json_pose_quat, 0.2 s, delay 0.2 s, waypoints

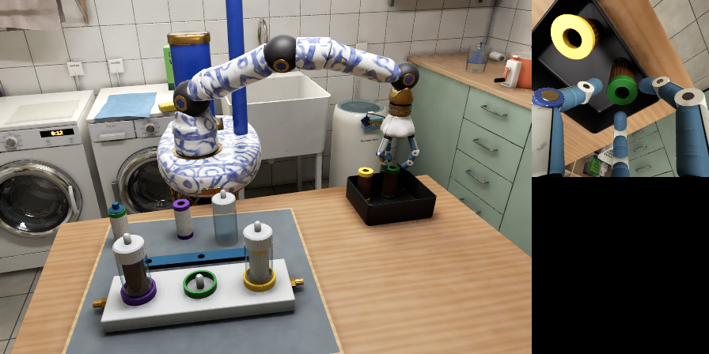R 277 569 981, 1 1 -100, -44 90 0, 50, tips 0 -33 147, 29 17 147, -28 16 147. Base. Camera 1278 70 1507, -88 11 -47, 13 99 -2
{"arm": {"position": [0.277, 0.569, 0.981], "rotation": [0.005, -0.225, 0.974, 0.002], "gripper": 0.050, "thumb": [0.000, -0.033, 0.147], "index": [0.029, 0.017, 0.147], "middle": [-0.028, 0.016, 0.147]}, "base": [0.000, 0.000, 0.000]}

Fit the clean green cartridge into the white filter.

{"arm": {"position": [0.289, 0.487, 1.020], "rotation": [0.005, -0.173, 0.985, -0.001], "gripper": 0.058, "thumb": [0.000, -0.036, 0.147], "index": [0.032, 0.019, 0.147], "middle": [-0.032, 0.018, 0.147]}}
